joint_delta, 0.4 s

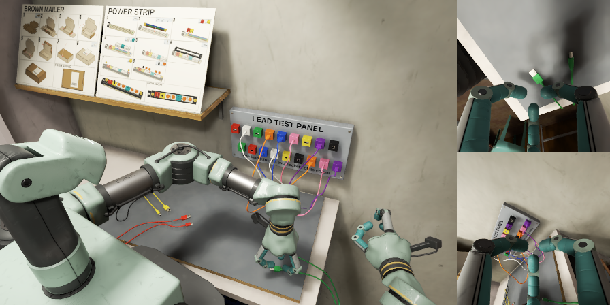R joints 27 69 -35 115 28 -16 -129, 586 -316 204, 90 43 -12, -11 -5 -99, 20, tips 0 -18 133, 16 9 133, -15 9 133. L joints 87 -6 -96 83 -124 101 73, 442 -127 59, 1 0 -100, 97 26 1, 25, tips 0 20 133, 18 -10 133, -18 -10 133. Torso joints 326. Base. Camera -52 -350 799, 66 50 -56, 57 -82 -6

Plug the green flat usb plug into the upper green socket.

R496496504505497492504501t500501500i500500500m500500500 L500504500504500500501501i500500500m500500500 B500500500
